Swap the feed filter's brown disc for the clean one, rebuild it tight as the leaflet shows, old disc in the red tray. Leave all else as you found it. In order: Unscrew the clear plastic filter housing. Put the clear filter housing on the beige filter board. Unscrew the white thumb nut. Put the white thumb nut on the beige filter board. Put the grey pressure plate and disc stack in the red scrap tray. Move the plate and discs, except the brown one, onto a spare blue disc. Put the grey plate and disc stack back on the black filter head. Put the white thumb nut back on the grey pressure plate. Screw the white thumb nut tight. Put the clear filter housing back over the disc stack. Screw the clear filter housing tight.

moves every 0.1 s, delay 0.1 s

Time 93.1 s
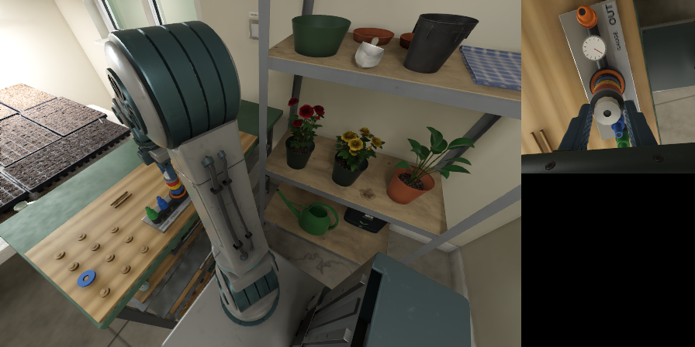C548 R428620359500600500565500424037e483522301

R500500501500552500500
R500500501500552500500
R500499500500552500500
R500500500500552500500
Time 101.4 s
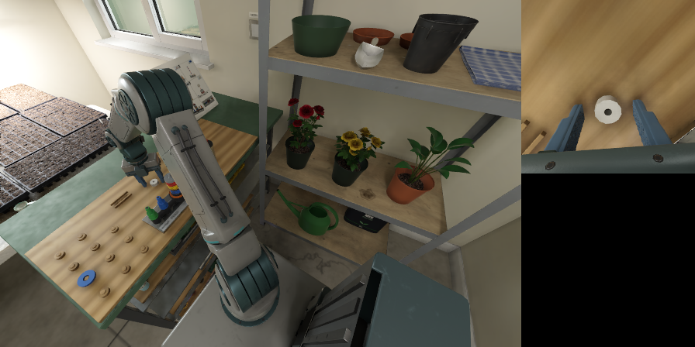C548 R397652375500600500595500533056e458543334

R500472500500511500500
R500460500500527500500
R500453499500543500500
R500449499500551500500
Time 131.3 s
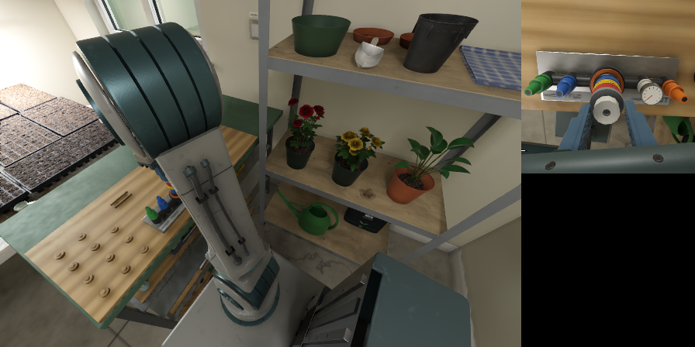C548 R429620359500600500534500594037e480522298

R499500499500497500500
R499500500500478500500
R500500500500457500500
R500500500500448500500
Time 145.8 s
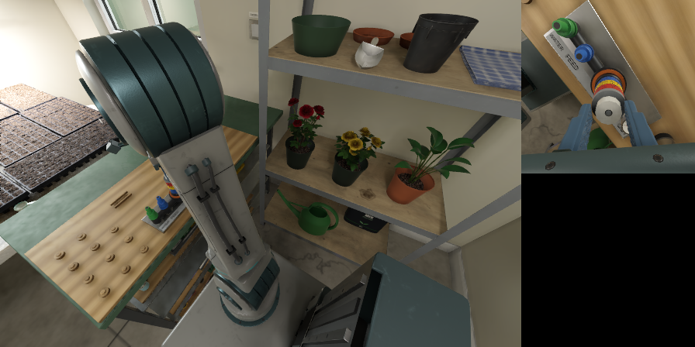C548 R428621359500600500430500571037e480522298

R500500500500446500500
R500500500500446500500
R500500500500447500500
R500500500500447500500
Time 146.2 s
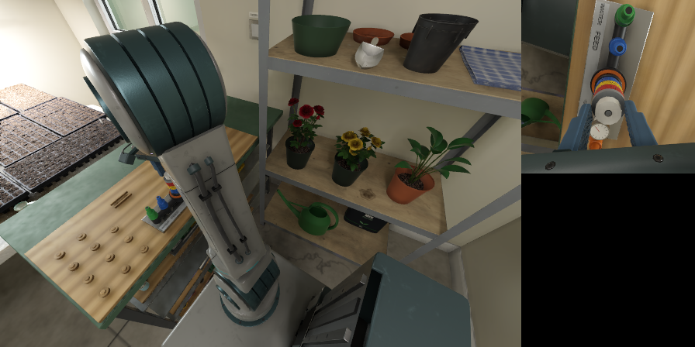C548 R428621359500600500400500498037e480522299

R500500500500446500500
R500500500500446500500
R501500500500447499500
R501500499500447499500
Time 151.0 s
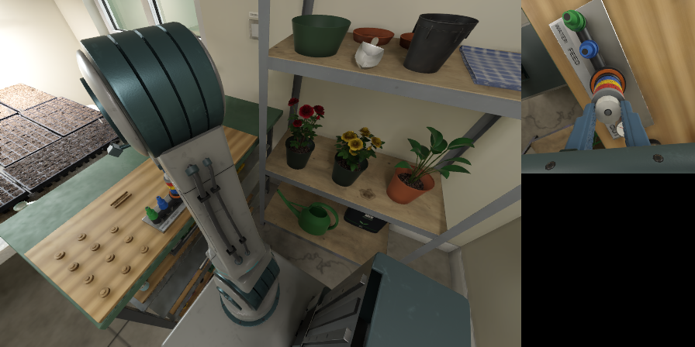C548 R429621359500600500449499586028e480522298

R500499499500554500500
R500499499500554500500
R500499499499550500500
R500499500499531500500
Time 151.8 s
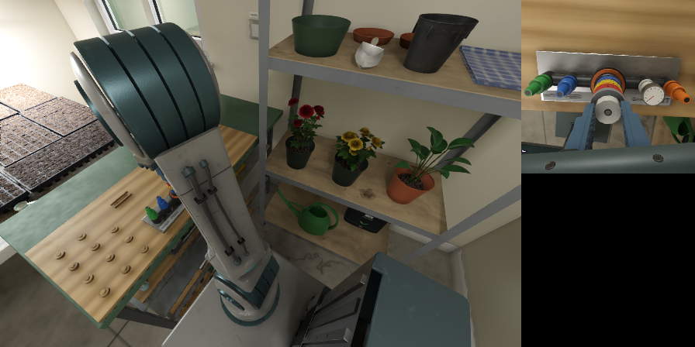C548 R429621359500600500534500594028e479523298

R500499500500500500509
hold
hold
R500501500499488500500
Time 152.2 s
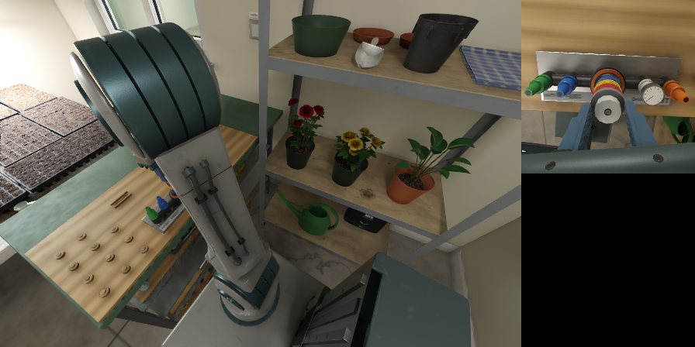C548 R429621359500600500534500594037e479522297

R500500500499468500500
R500500500500453500500
R500500500500448500500
R500500499500448500500
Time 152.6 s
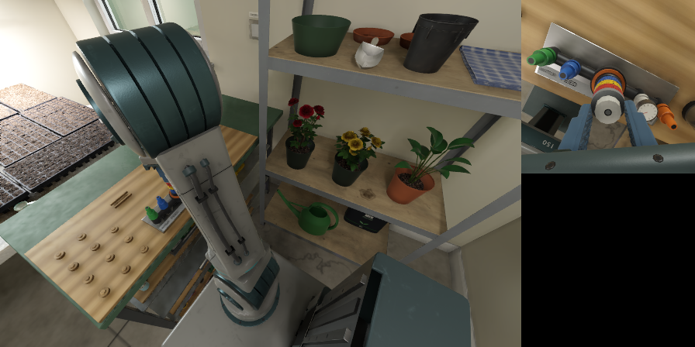C548 R428621359500600500474500596037e479523298

R500500500500448500500
R500500500500448500500
R500500500500448500500
R500500500500448500500
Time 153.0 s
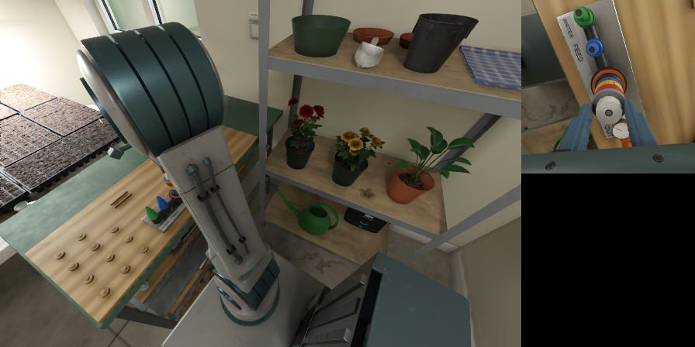C548 R428621359500600500413500550037e480522298

R500500500500448500500
R500500500499448500500
R500500500499448500500
R500500500500448500500
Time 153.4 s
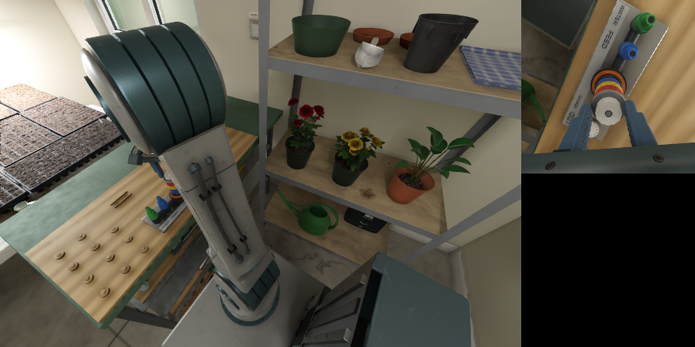C548 R428621359500600500403500474037e480523299

R500500500500448500500
R500500500500448500500
R500500500500448500500
R501500500500448500500
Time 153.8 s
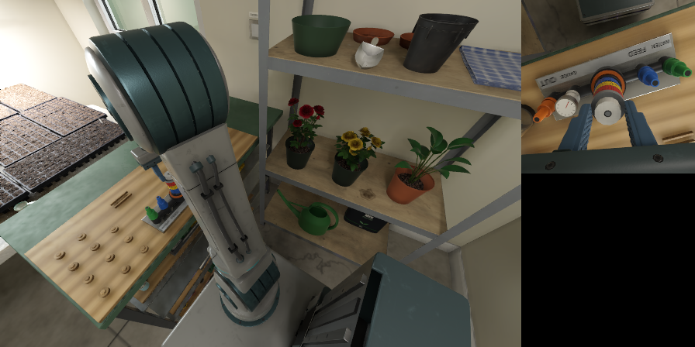C548 R428621359500600500450500413037e481522299

R500500499500448500500
R500500500500448500500
R500499500500448500500
R500500500500448500500
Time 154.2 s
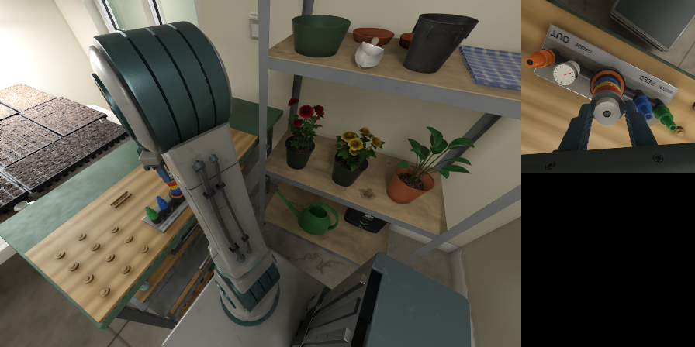C548 R428621359500600500526500403037e482522299

R500500500500448500500
R500500500500448500500
R500500500500448500500
R500500500500459500500
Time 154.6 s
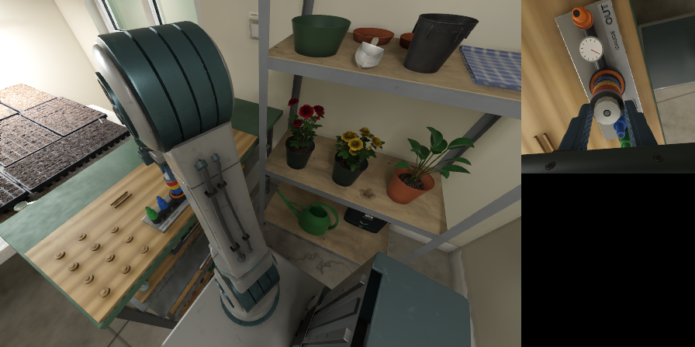C548 R428621359500600500587500450037e482522300

R500500500500480500500
hold
hold
R500500500500501500463
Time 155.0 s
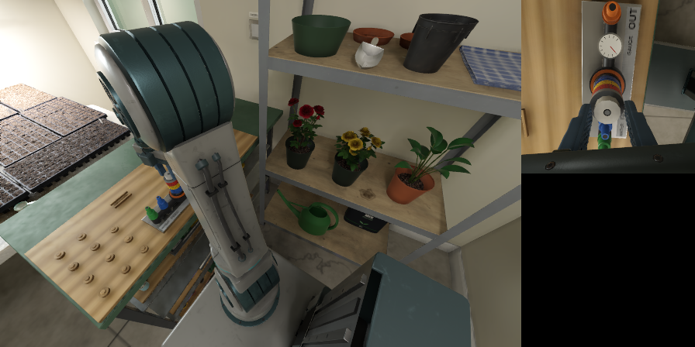C548 R428621359500600500594500466037e482522300

hold
hold
hold
R501500500500504500500
R501500500500522500500
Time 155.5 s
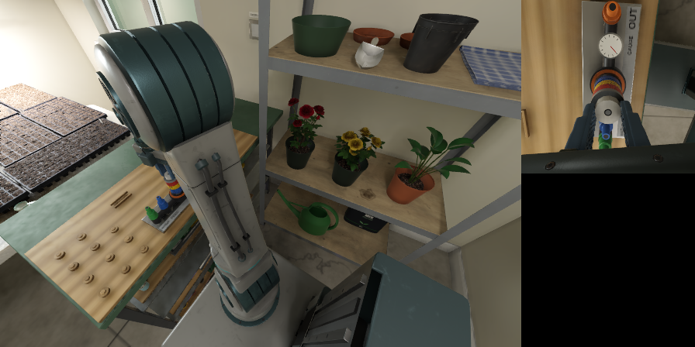C548 R428621359500600500594500465028e482522300

R501500500500541500500
R501500500500550500500
R501500500500552500500
R501500500500552500500
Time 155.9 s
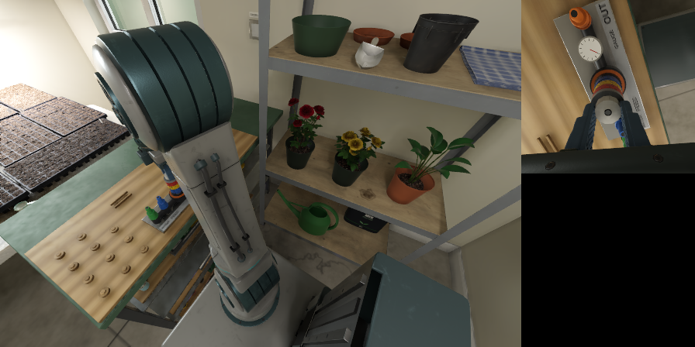C548 R428621359500600500558500419028e482522300

R501500499500553500500
R502500499500553500500
R502500499500552500500
R502500499500552500500
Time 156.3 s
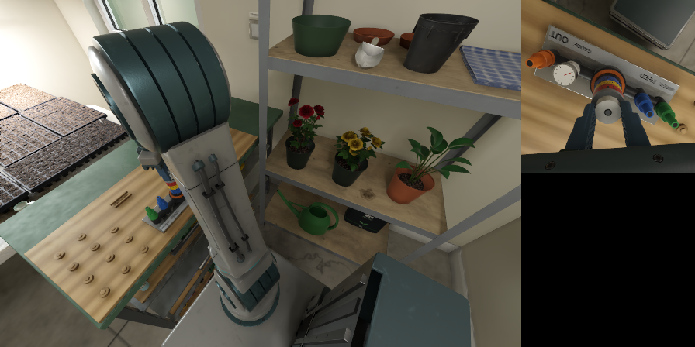C548 R428621359500600500484500401028e481522299

R502500499500553500500
R502500499500553500500
R502500499500552500500
R502500498500552500500
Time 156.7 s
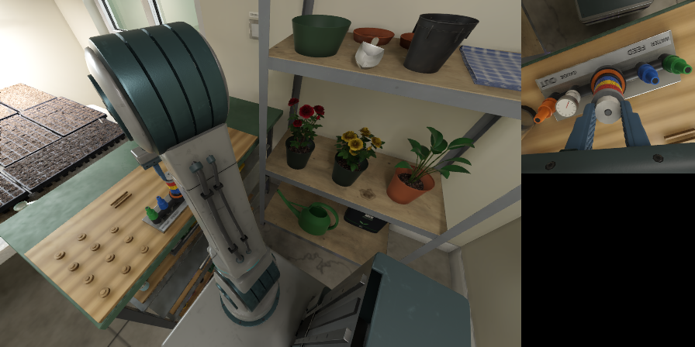C548 R428621359500600500420500441028e481522299

R501500498500553499500
R501500498500553499500
R501500498500552500500
R501500498500552500500
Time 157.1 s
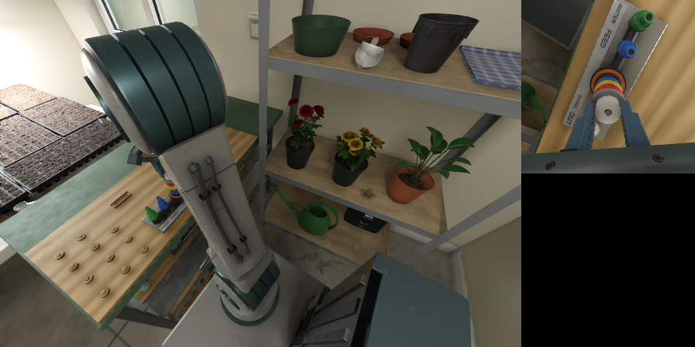C548 R428621359500600500401500514028e480523298

R501500498500553500500
R501500499500553500500
R501500499500552500500
R501500499500552500500
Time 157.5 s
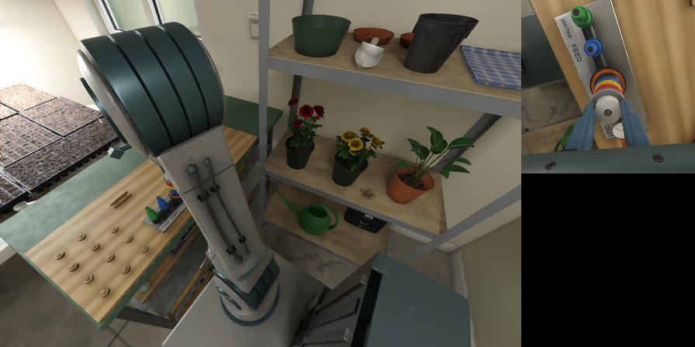C548 R429621359500600500440500580028e480523298

R500500499500553500500
R500500499500553500500
R500500499500549500500
R500500499500532500500
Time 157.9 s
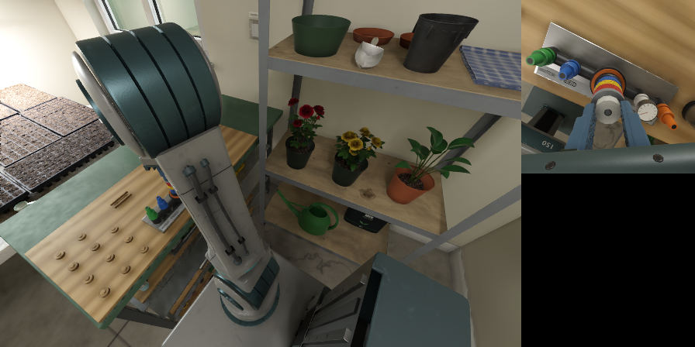C548 R429621359500600500511500599028e479523298

hold
hold
hold
R501500500499502500540
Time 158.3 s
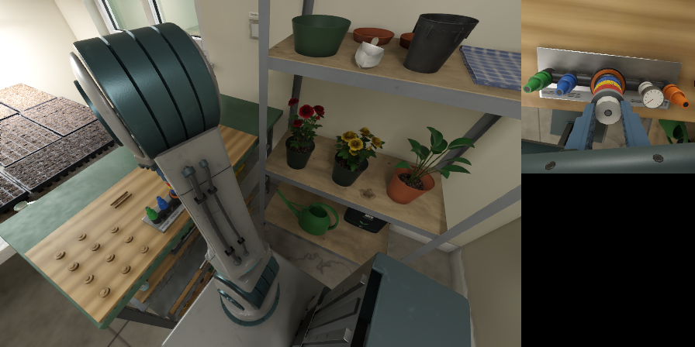C548 R428621359500600500529500596028e479523297

R501500500499502500540
R500500500500502500540
R500500500500501500518
hold
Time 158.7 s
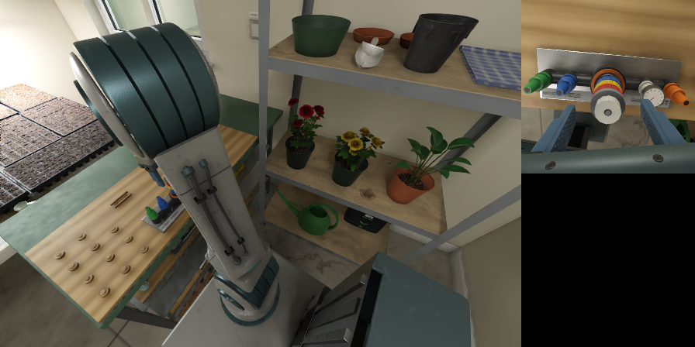C548 R429621359500600500530500595085e479523298

hold
R500495500500489500500
R500486500500468500500
R501480502500454500500
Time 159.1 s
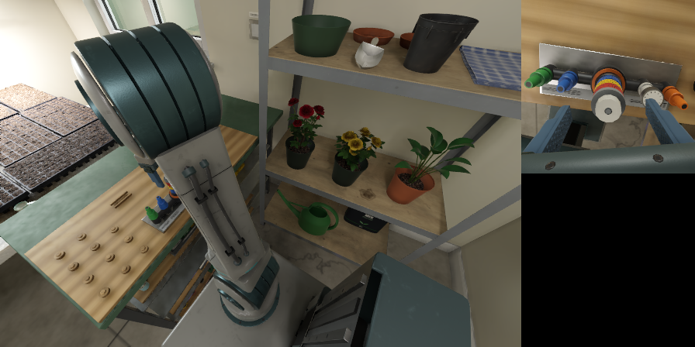C548 R429619359500600500509500600085e480522297

R502479505500448500500
R504484510500447500500
R506492516500447500500
R508498520499447500500
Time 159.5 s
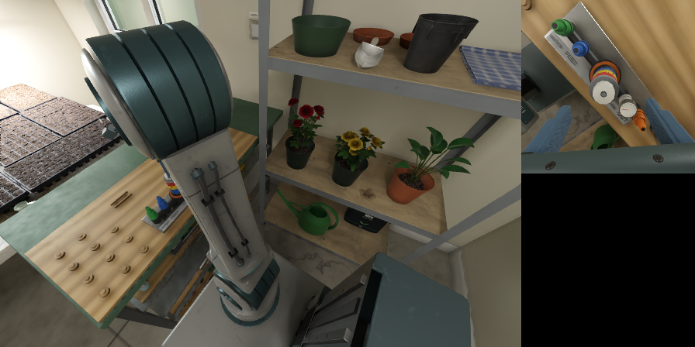C548 R430612363500600500436500577085e482522297

R508500521499446500500
R508501521500446500500
R508502521500447500500
R509502521500447500500
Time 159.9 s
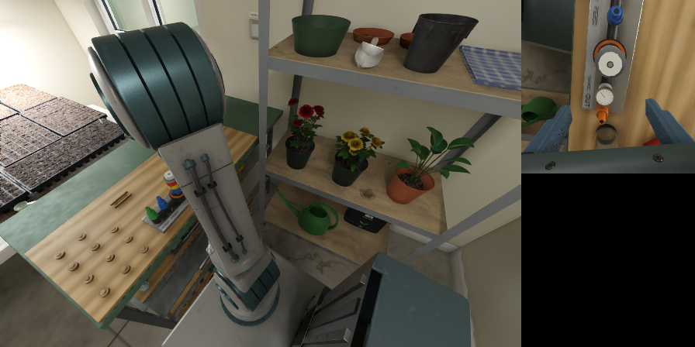C548 R434612372500600500400500507085e479523302

R509502521500446500500
R509502520500446500500
R508501521500447500500
R508501521500447500500
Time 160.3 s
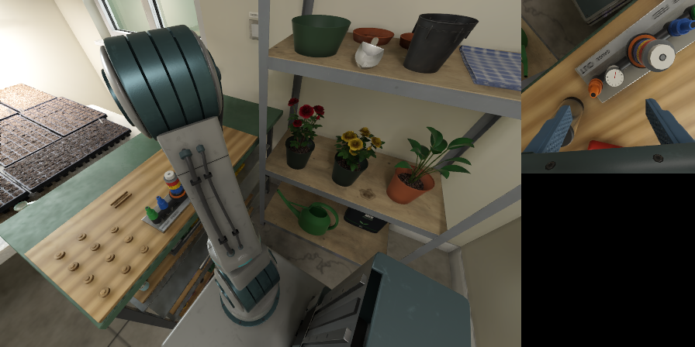C548 R438613381500600500426500433085e478525308

R508501521500447500500
R508502521500446500500
R508502521500446500500
R509502521500447500500
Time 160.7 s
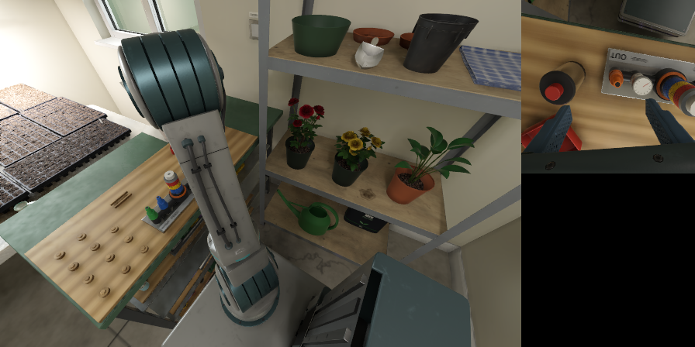C548 R441614391500600500498500400085e478527315

R509501521500447501500
R508502521500447500500
R508502521500446500500
R508502520500448500500
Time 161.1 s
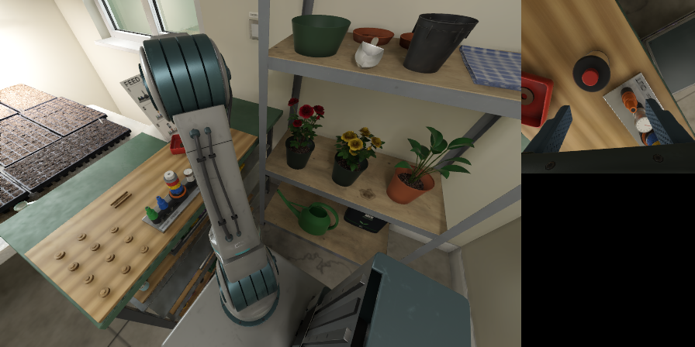C548 R445615400500600499571499429085e479530322

R508501519500451500500
R506501514500464500500
R502500507500483501500
hold
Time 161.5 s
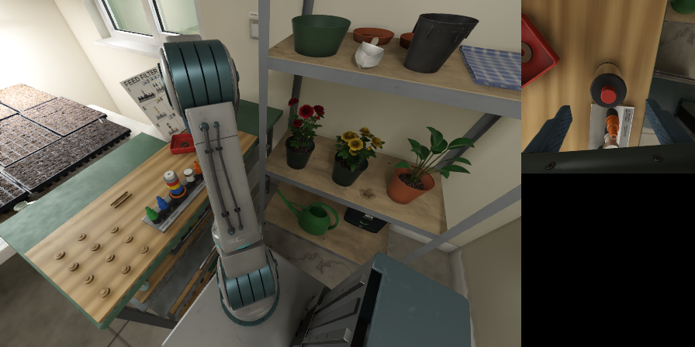C548 R447615406500600499596500474085e481532327

hold
hold
R501514500500500500487
R502528501
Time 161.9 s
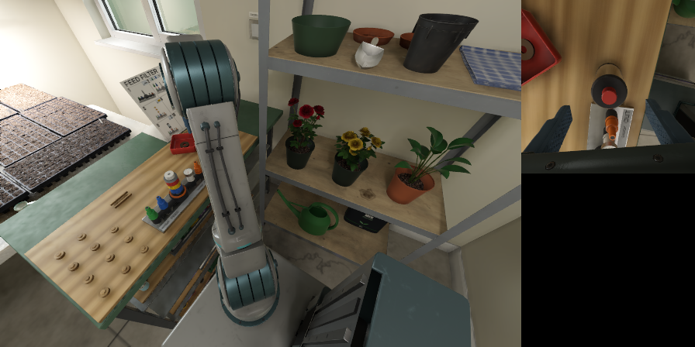C548 R447617406500600500597500474072e481532328

R501540501
R501544500
R500538500
R500527500
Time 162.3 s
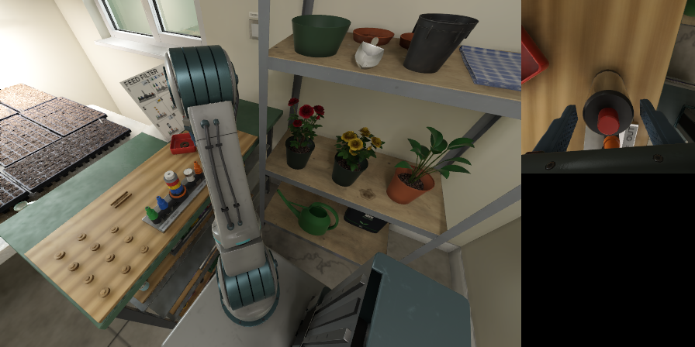C548 R448634406500600499597500474072e480536333

R500513500
hold
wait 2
R500500500
R500500500500500500460
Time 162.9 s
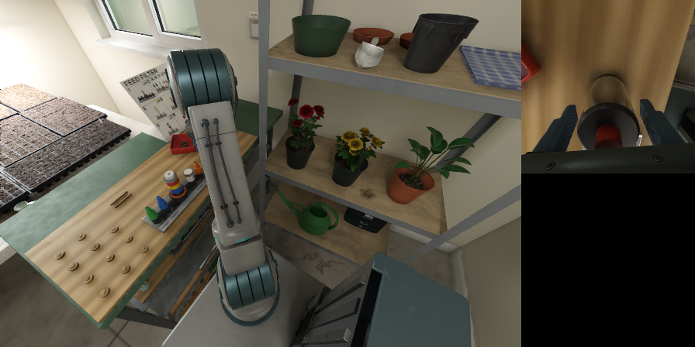C548 R448638406500600500597500474072e479536335

R500500500500500500460
R500500500500500500460
R500500500500500500490
R500500500500500500490
R500500500500500500490
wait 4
R500485500
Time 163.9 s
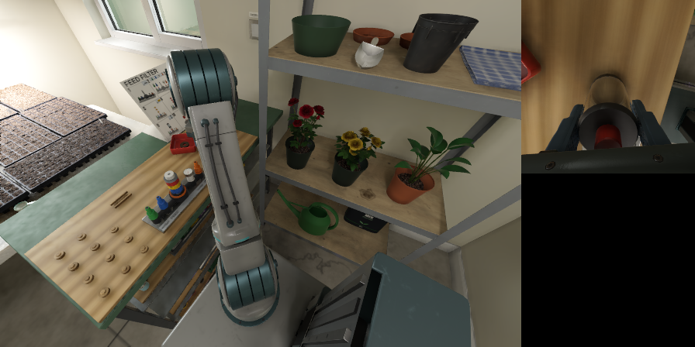C548 R448638406500600500597500474054e479536335

R500469500500498500500
R500455499500496500500
R500448499500494500500
R499445497500493500500
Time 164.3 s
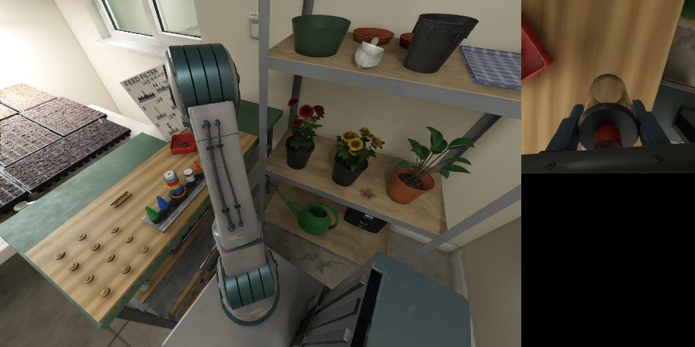C548 R448620406500600500598500479054e481532329

R497447492500493499500
R492457481500493499500
R487468470500493500500
R483482458500493500500
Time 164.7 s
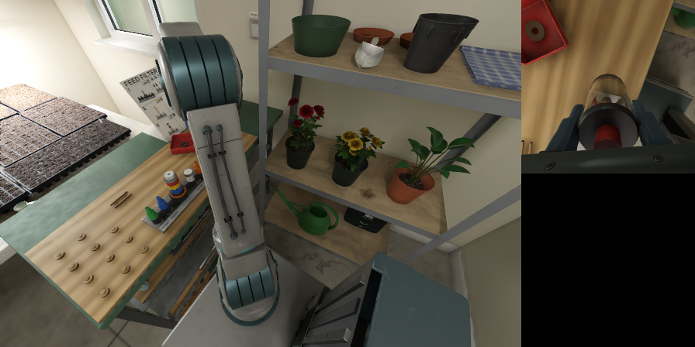C548 R445601398500600500599500490054e483528319

R481492452499493500500
R479497449499493500500
R479499449500493500500
R479501449500493500500
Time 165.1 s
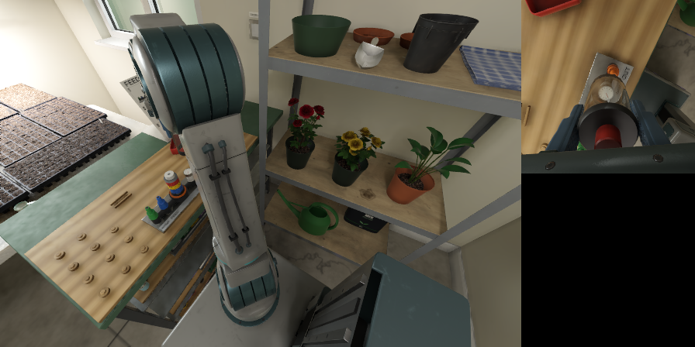C548 R436599376500600500600500500054e485523305

R480503452499493500500
R484504463499495500500
R490504474500497500500
R495502486500498500500
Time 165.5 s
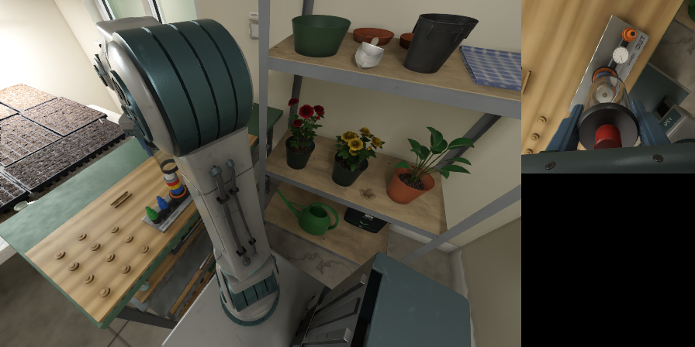C548 R429601360500600500600500508054e487521296

hold
hold
R500500501
R500502500
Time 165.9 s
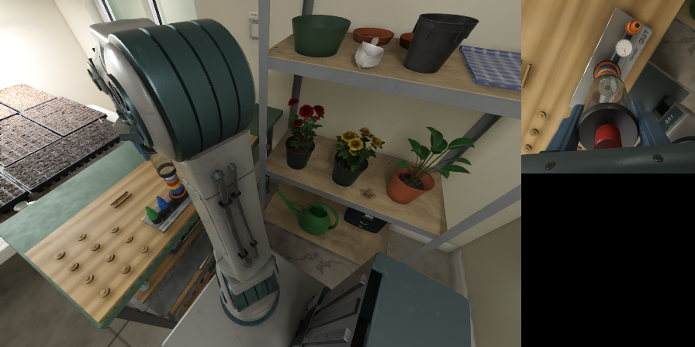C548 R428601359500600500600500509054e487521295

R500510501
R500520501
R500525501
R500527500
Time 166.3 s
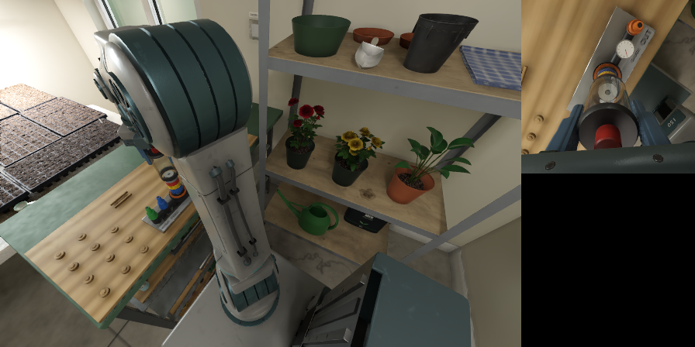C548 R428608359500600500600500509054e486522297

R500527500
R500526501
R500524500
R500522500
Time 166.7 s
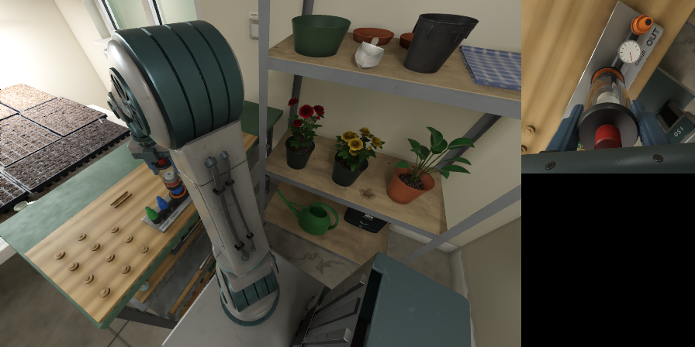C548 R428620359500600500600500509054e484522302

R500516500
R501510500
R500504500
hold
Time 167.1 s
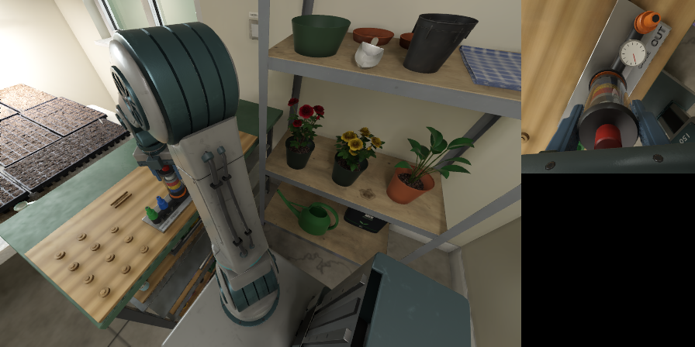C548 R428624359500600500600500509054e483523303

hold
R500502501500523500500
R500502501500546500500
R500502501500555500500
R500502501500556500500
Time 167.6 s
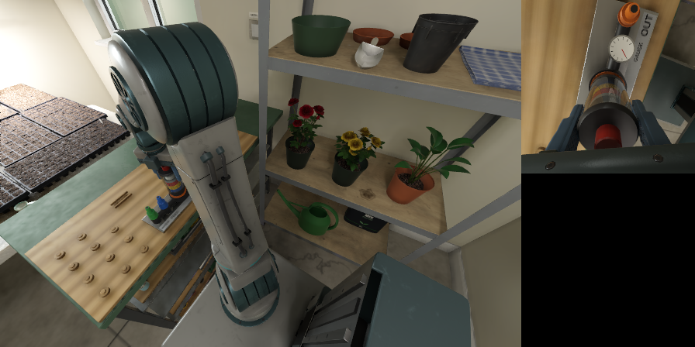C548 R428624359500600500594500466054e482523303

R500502501500556500500
R500502501500556500500
R500502501500556500500
R500502501501556500500
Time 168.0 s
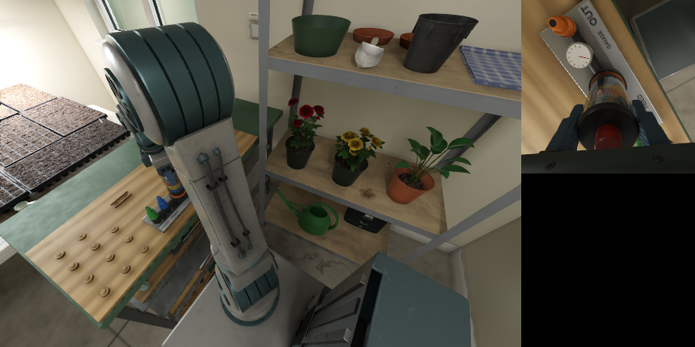C548 R428625359500600500538500408054e481523303

R500502501501556500500
R500501501501556500500
R500501501501556500500
R500501501501556500500
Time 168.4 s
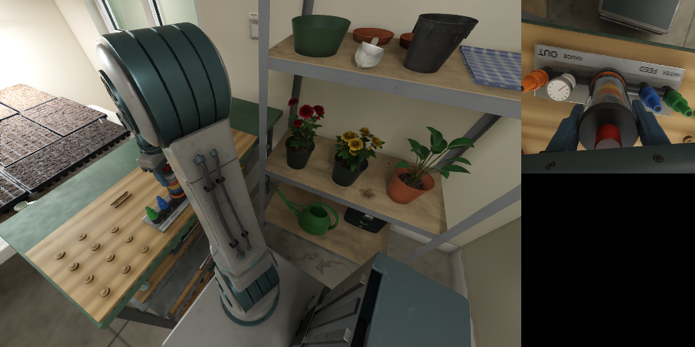C548 R428625359500600500458499409054e481523302

R500501501501556500500
R500501501501556499500
R501501501501556499500
R501501501501556499500
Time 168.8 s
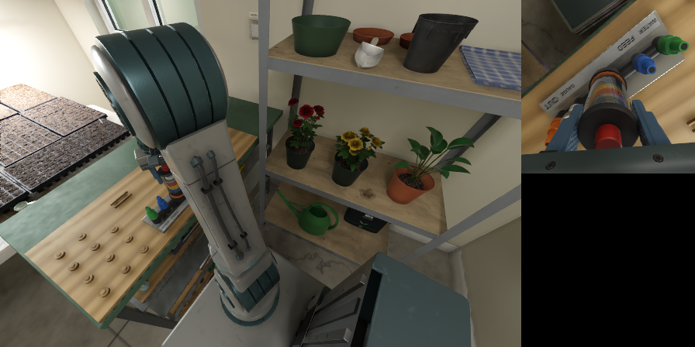C548 R428625359499600500404499470054e480523301

R501501501501556499500
R501501501500556499500
R501501501500556499500
R501501501500555499500
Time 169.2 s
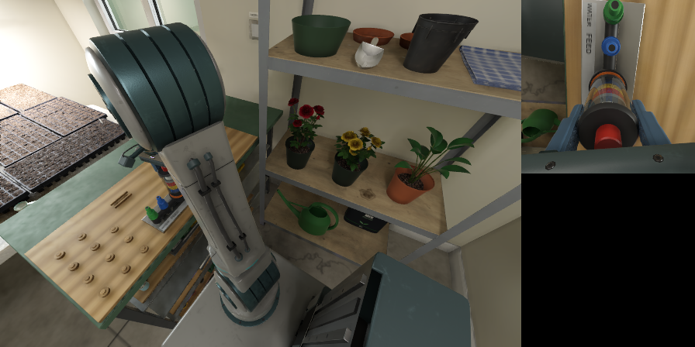C548 R428625359499600500414499551054e479523301

R501501501500555499500
R501501501500556499500
R500501501500556499500
R500501501499552499500
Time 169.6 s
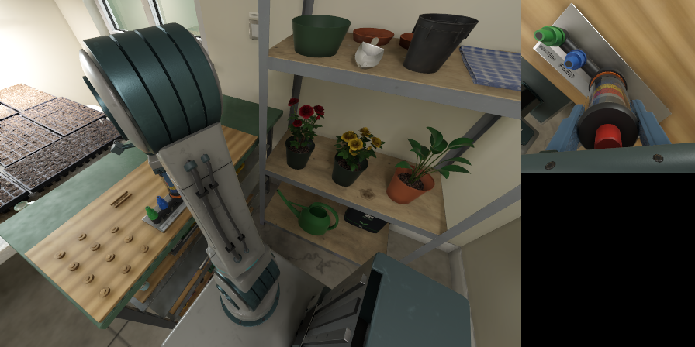C548 R428625359499600500480499598054e479523300

R500500501499533499500
hold
hold
hold
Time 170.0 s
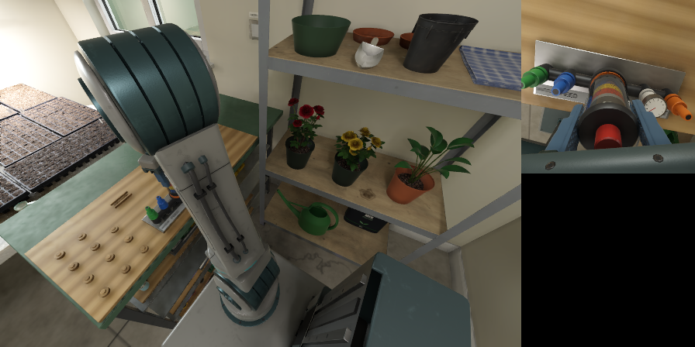C548 R428625359499600501519499598054e478523300

R501501501499500499510
R501501501499500499509
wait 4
R500500501
R499499500500500500500
